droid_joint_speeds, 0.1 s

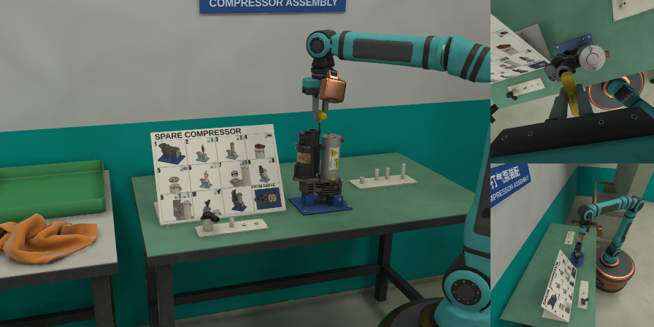R joints -30 -8 97 0 91 -137, 506 253 1064, 0 0 -100, -23 -97 0, 17. Camera -814 1163 1444, 85 -42 -32, -44 -90 0

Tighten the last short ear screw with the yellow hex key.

[0.00, -0.01, 0.05, 0.00, -0.05, 0.00, 1.00]
